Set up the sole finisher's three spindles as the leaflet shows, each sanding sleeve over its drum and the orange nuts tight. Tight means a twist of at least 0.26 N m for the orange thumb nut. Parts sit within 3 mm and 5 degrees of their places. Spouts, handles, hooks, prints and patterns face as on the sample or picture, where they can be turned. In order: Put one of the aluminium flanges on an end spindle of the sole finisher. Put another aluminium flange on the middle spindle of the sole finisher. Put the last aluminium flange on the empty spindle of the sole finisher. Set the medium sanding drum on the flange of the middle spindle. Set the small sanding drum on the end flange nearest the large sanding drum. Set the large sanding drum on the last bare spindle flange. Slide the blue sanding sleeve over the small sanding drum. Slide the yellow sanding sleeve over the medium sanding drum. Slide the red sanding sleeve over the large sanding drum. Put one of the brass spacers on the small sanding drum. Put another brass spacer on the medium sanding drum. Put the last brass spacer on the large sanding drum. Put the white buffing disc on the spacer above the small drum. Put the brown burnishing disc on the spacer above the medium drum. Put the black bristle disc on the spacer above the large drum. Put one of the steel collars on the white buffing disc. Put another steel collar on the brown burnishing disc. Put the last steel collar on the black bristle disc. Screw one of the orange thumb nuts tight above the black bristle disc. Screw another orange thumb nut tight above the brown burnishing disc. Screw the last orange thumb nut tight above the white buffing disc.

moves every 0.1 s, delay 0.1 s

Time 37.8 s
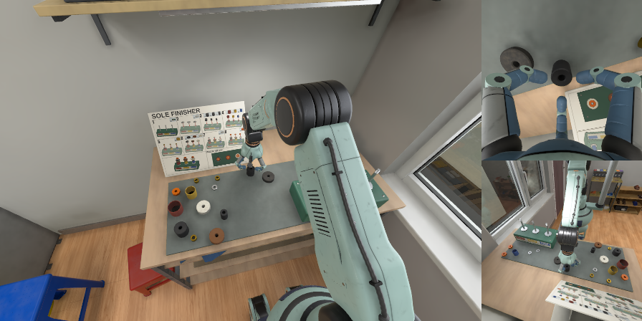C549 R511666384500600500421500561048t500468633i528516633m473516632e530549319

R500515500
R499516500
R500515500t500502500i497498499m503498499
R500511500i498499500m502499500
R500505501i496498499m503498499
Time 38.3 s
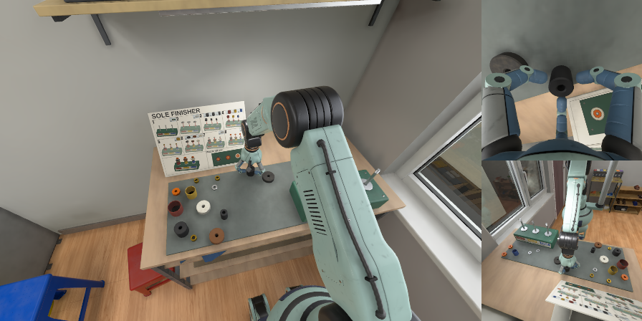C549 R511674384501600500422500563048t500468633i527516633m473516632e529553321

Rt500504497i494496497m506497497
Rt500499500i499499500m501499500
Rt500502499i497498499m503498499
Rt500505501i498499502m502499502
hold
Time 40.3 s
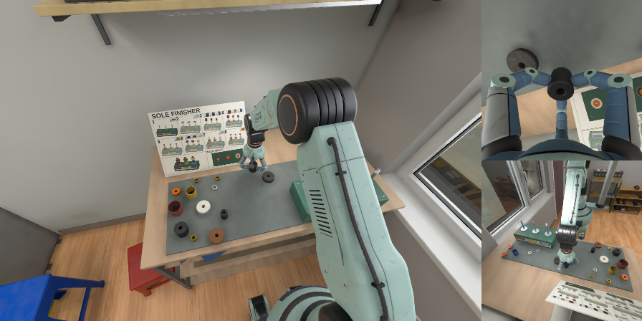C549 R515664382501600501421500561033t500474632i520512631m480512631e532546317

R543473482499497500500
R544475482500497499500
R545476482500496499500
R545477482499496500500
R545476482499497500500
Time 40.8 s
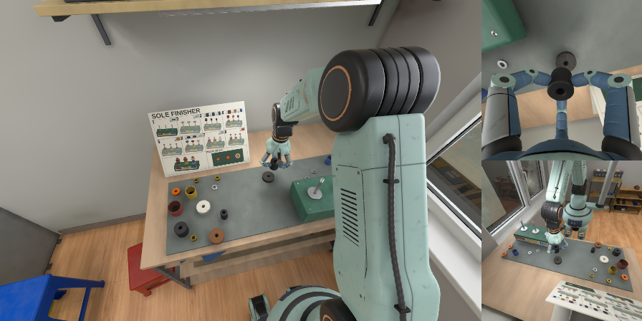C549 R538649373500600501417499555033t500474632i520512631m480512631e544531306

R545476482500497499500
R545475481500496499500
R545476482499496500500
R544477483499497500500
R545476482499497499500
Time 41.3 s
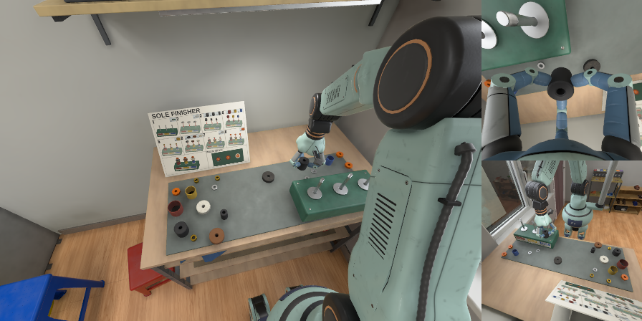C549 R562636364499600501413499550033t500474632i520512631m480512631e554521294

R545476482500496499500
R544477482500496499500
R545477482500496500500
R543479483499497500500
R536489486499497499500
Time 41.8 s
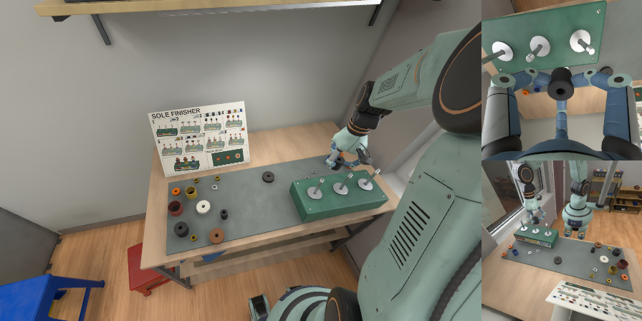C549 R587623354499600501410499544033t500474632i520512631m480512631e560516284

R526502490500497499500
R514510494500498499500
R505513498
R500510500
R499505500
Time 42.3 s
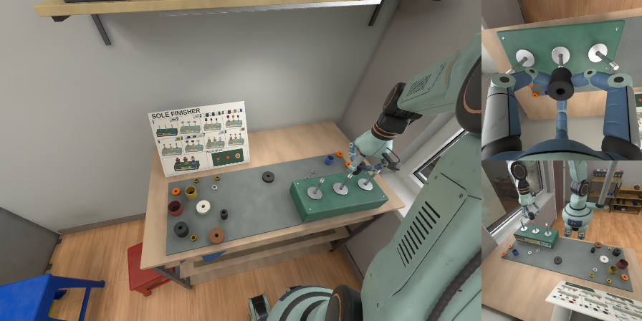C549 R599625349500600500408500540033t500474632i520512631m480512631e564516284

R499502500i494496497m507496496
hold
hold
hold
hold
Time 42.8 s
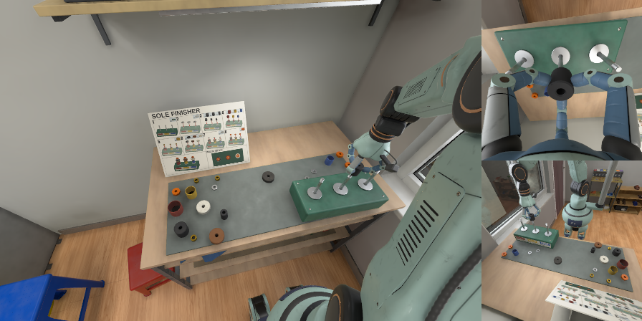C549 R599625349500600500408500540033t500474632i521512631m480512631e564516284

R501504501
R501508501
R501510501
R500509500
R500511500
R500516500
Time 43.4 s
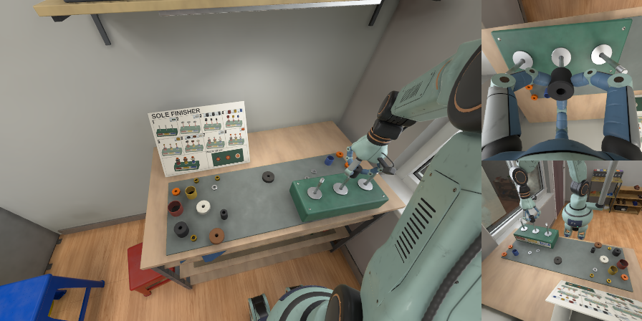C549 R599629349500600500408500540033t500474632i521512631m480512631e565517286

R500522500
R500528501
R499531500
R500531500
R500526500
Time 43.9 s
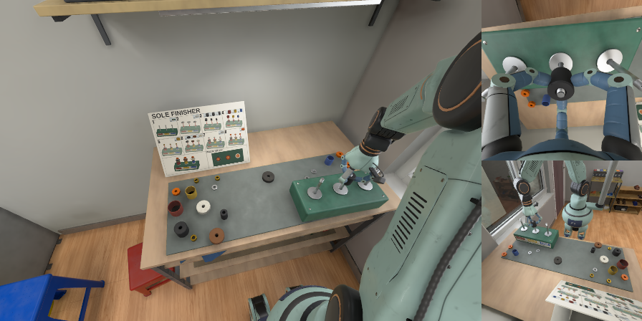C549 R599642349500600500408500540033t500474632i521512631m480512631e568521292

R500521500
R500515500
R499510500t500504498i495497498m505496498
Rt500501499i498499499m502499499
R500502500t500499500i501500500m499500500
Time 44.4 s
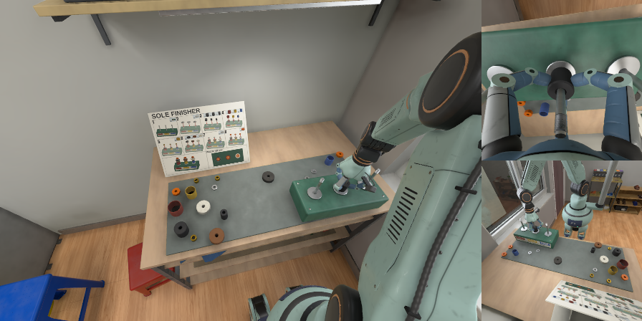C549 R599652349500600500408500540033t500474632i521512631m480512631e570526297

Rt500497500i503502500m497502500
Rt500495500i504503500m496503500
R500501500t500494501i506504501m493504501
Rt500496501
Rt500499501
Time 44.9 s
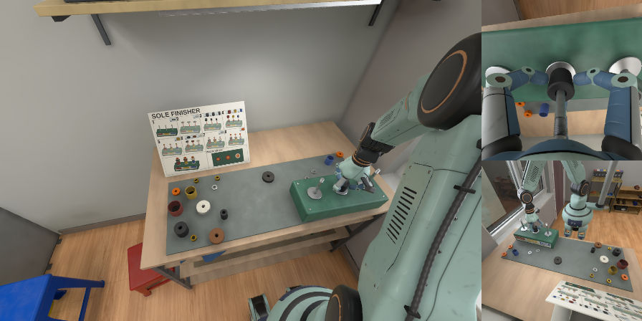C549 R599653349500600500408500540043t500469632i525514632m476514631e570526298

Rm499500501
hold
Rm500500501
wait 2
R500491500
R500480500
R500469500
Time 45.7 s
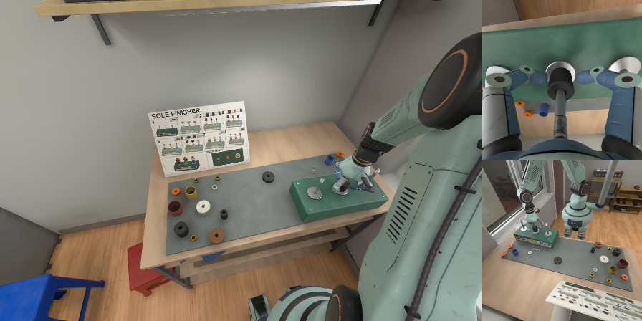C549 R599651349500600500408500540048t500468633i528516632m472516633e570525297

R498462500t500504500i496498501m504498500
R491457499
R481456497i496498500
R467468494t500502500m502499500
R455483492
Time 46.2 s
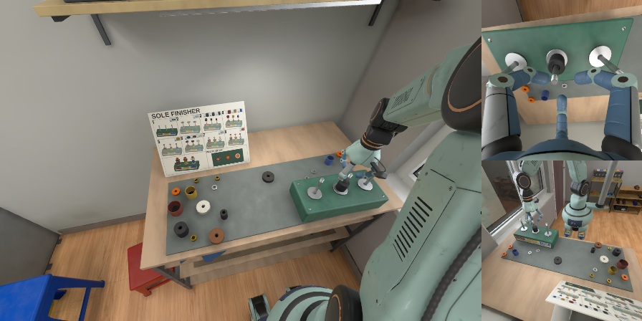C549 R595631349501600501408500540041t500472633i525514633m476514633e563517285

R449495492
R448502492499499501500
R448507491
R448510491
R449512491
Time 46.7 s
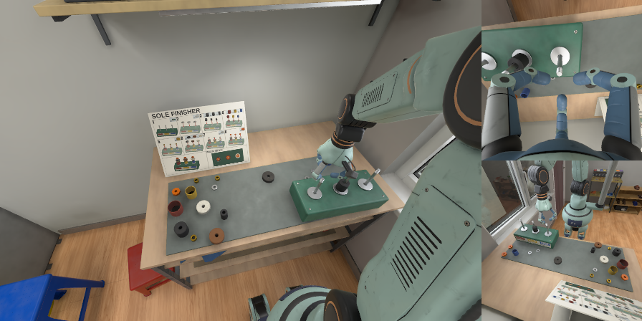C549 R568628344501600500408501539039t500473633i524514633m476514633e553512277

R449514491
R450516492500499501500
R449517492
R450516492
R450516491
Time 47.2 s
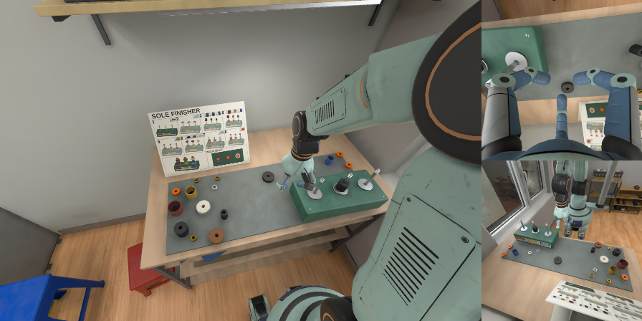C549 R540635339501600500408501538039t500473633i524514633m476514633e547512277

R450516492
R449517492500499501500
R449516492
R450516492
R450516492
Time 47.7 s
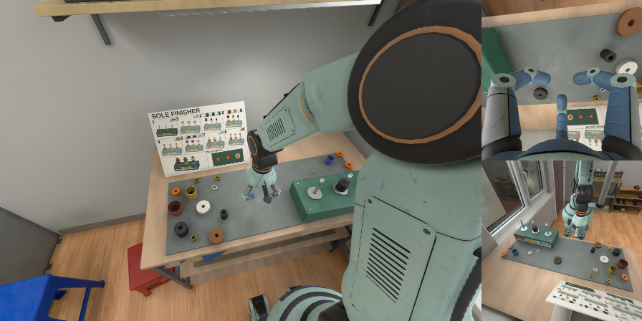C549 R513644334501600500407500538039t500473633i524514633m476514633e537516282

R450517492500499501500
R452521492
R456525493
R470529496
R485531498
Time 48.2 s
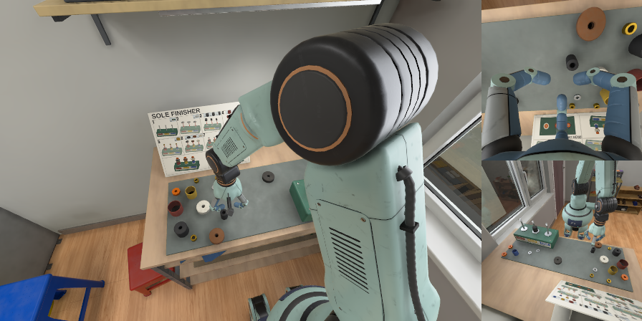C549 R487654330500600500407500537039t500473633i524514633m476514633e522523289

R495526500
R500518500500499500500
R501510500
hold
hold
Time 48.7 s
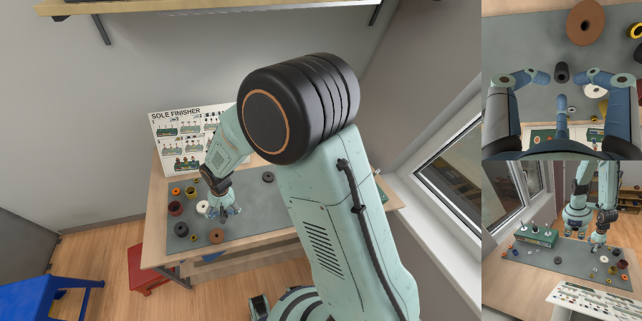C549 R483666329500600500407500536039t500473633i524514633m476514633e515531295

hold
hold
R500505500500499500500
R500511499500498501500
R499516500500498501500
R500517500
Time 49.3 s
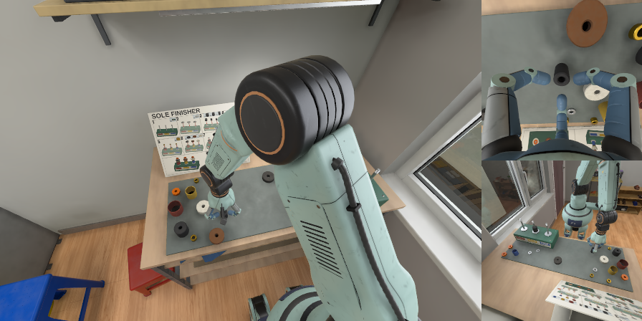C549 R483669329500600500406500535039t500473633i524514633m476514633e514532296

R500515500t500502499i497498499m503498499
R500511500t500502500i498499500m502499500
Rt500502499i497498499m503498499
R500501500t500499500i500500501m500499500
Rt500502499i497498499m504498499
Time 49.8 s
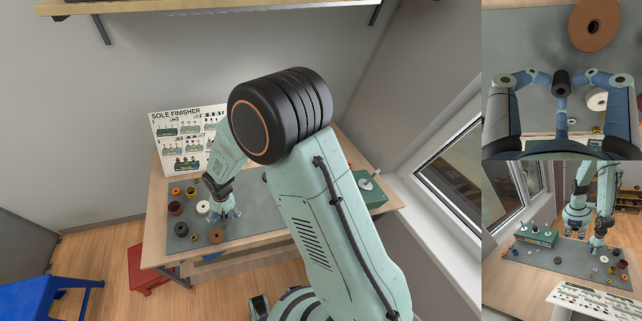C549 R483675329499600500406500534035t500474633i522513632m478513632e512536299

Rt500504500i497498500m504498500
Ri496498500
Rt500504501i496498501m503498501
Rt500503501i496498501m504498501
Rt500499500i500499500m500499500
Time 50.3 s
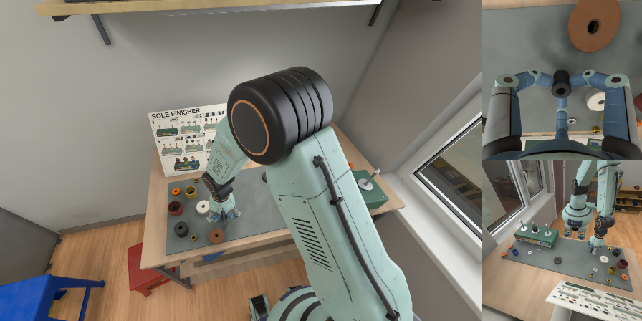C549 R483675329499600500406499534027t500478632i518511632m482511632e512536299

Rt500501498i497498497m504498497
R500501500t500504496i493496494m507496494
Rt500506496i491495494m509495494
Rm508496495
Ri493496497m507496496
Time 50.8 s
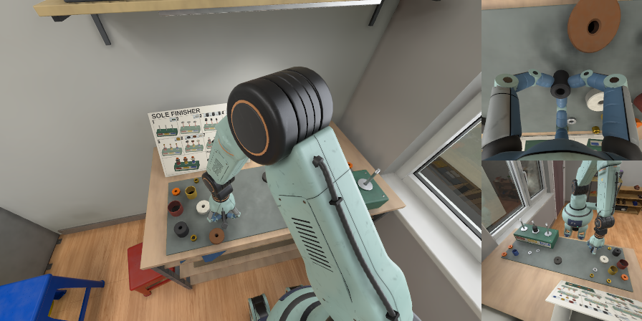C549 R483675329499600500406499534024t500479631i516509631m484509631e512536299

hold
hold
R500491500
R502481500
R508472501
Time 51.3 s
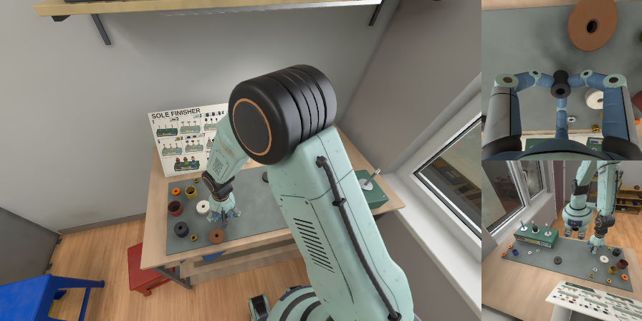C549 R483673329499600500406499534024t500479631i516509632m484509631e513535298

R516468502
R528467505
R538470506
R543474507500500499500
R545476507
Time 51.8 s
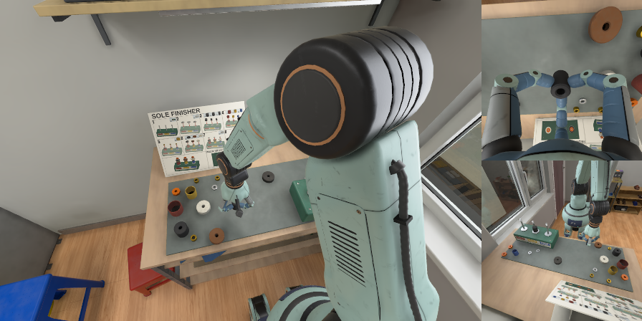C549 R497656331499600500406499534024t500479631i516509632m484509631e525524291

R546476508
R545476508
R546476508
R546476507
R546476507
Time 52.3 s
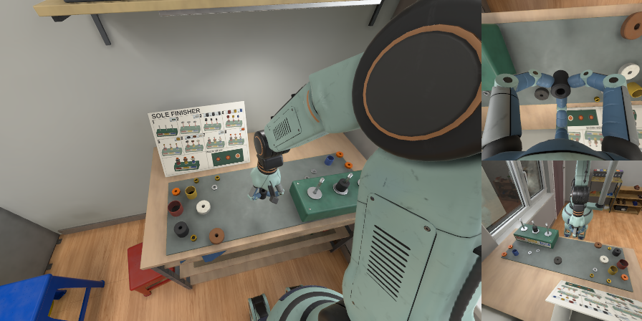C549 R522643336499600500406499534024t500479631i516509632m484509631e539515282

R546476508
R546477508
R546477508500499499500
R546476509
R546476508
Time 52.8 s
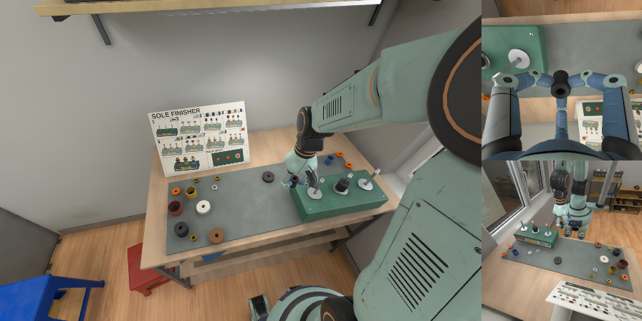C549 R547630340499600500406499533024t500479631i516509632m484509631e548511274

R546477508
R544480508
R537491507
R527502505
R514509503
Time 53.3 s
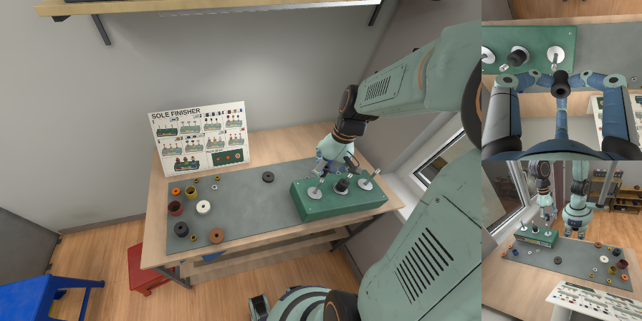C549 R569621343500600500406500533024t500479631i516509632m484509631e553511272

R504512501500500500500
R500510500t500505498i493496495m506495496
R500506500
hold
hold
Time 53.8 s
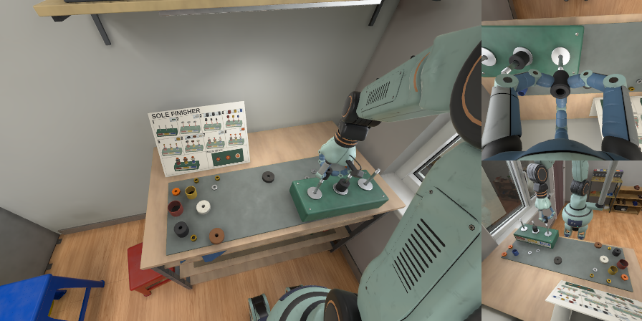C549 R572626344500600500406500533023t500479632i516509631m483509631e554512276

hold
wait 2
R500503500
R501506501
R501508501
R500509500i494496496m507496496
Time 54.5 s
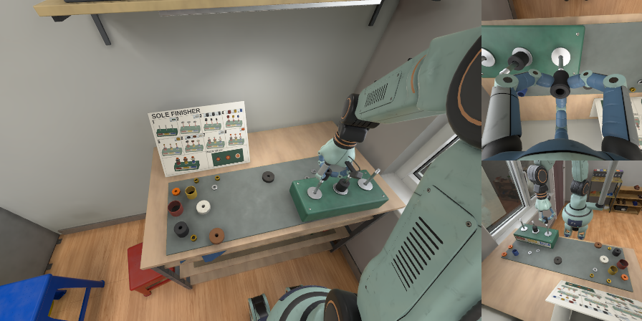C549 R572627344500600500406500533023t500479632i516509631m483509631e554512277

R499512499
R499516500
R500522500
R500527500
R500531500
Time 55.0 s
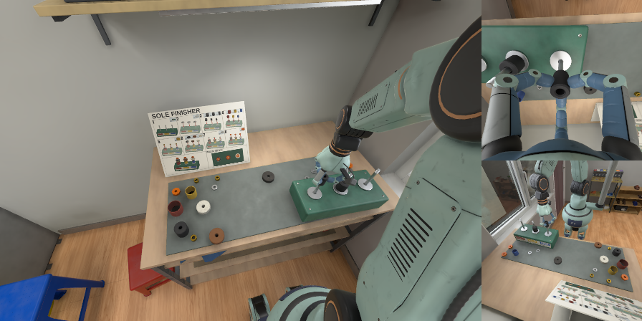C549 R572638344500600500406500533024t500478632i516509631m483509631e556515284

R500530500
R500526500
R500521500
R500515500i495495497
R500510500t500504498i496497498m505497497
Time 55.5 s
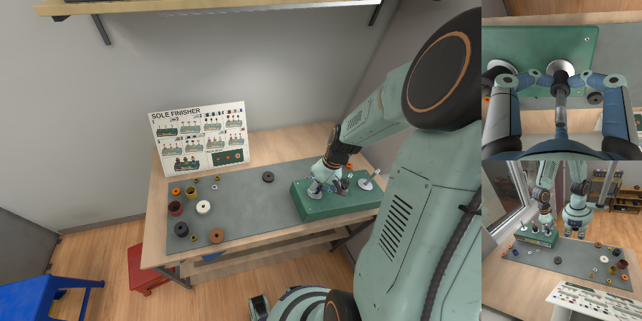C549 R572651344500600500406500533024t500478632i516509631m483509631e557520291

Rt500501499i498499499m502499499
Rt500499500i500501500m499500500
Rt500497500i502502500m497501500
Rt500495500i504502500m496502500
Rt500494501i506504500m494504500
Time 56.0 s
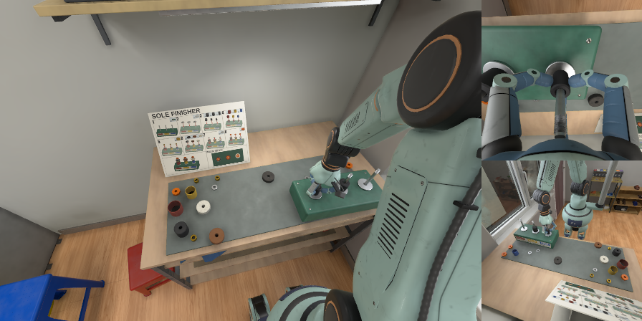C549 R572652344500600500406500533028t500476632i518510632m481510632e558521293

Rt500497501i505503501m495504501
hold
Rm499501501
hold
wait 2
R500491500
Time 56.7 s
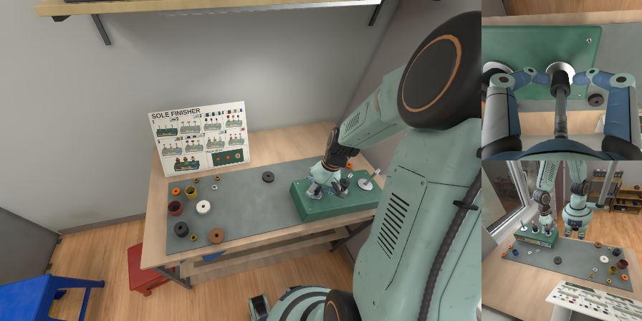C549 R572652344500600500406500533039t500472633i523513632m476514633e558521293

R500480500
R500468500
R499460500t500495500i505503501m495503501
R498451500500497500500t500492505i509505506m492505506
R493450498500494500500t500492506
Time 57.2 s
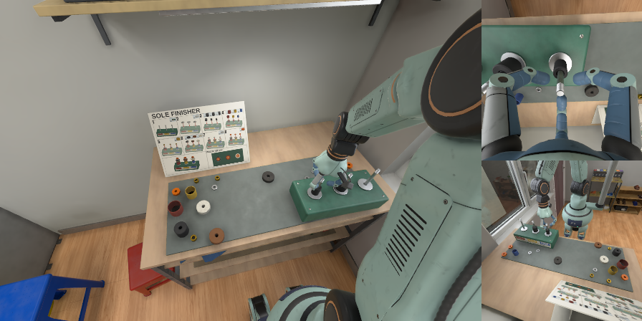C549 R571637344500600500405500532043t500470633i525514633m475515633e556516284

R477461495499494500500t500495504m495503504
R461477491499493500500
R451495489500493500500
R447507488500493500500
R447513488499493501500
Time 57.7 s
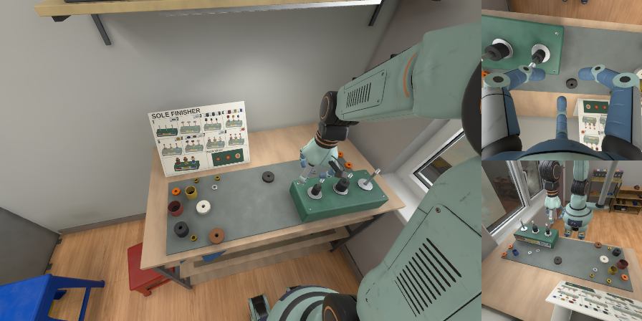C549 R554623340501600500402501520057t500464638i532518638m468518638e550510270

R447514488500493501500t500499501
R447514488500494501500
R446514487500494501500
R446515488500493501500
R446515488499493501500
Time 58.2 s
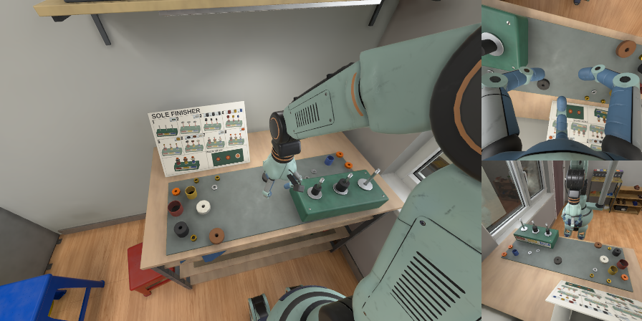C549 R525630333501600501400501508058t500463639i532518638m468518638e545510270

R447514488499493501500
R446515487500493501500
R447514488500494501500
R447514488500494501500
R447515489500493501500
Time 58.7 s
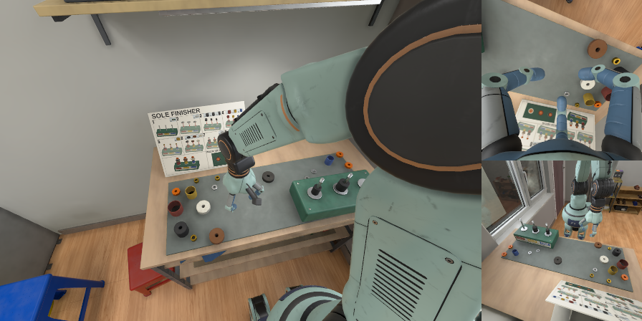C549 R496638326501600500400501496058t500463639i532518638m468518638e535514276

R447515488500493501500
R446515488500493501500
R447514488500493501500
R446514488499493501500
R447515488499494501500
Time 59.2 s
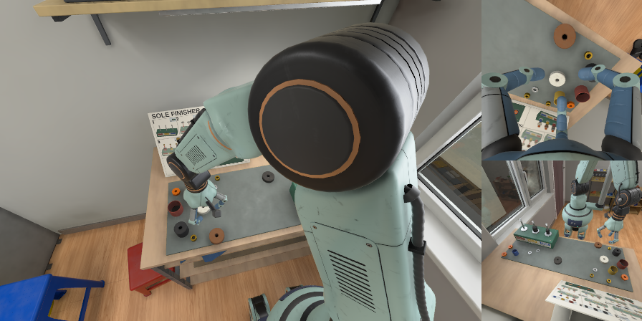C549 R467645319501600500402501482058t500463639i532518638m468518638e518521281

R447519488500494501500
R453522489500493501500
R468528493500493501500
R484531497500494501500
R494526499500496501500
